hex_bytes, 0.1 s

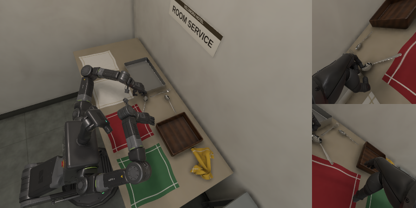R -9 937 488, 0 100 0, 95 0 32, 96, tips 15 -12 123, 21 106 124, 4 106 125, -13 107 122, -28 104 102. L -51 1001 756, 0 100 0, -99 0 -11, 17, tips 16 -25 106, 17 -69 107, 6 -44 74, -10 -40 66, -21 -39 60. Base. Camera 1875, 7 82 56, 100 -8 0

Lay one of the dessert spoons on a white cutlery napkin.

80080080080080080000080080080080080080080080080080080080080080080083E7A0819808807852D278027EE8058038287FA8008008008008008008018067EF800800800
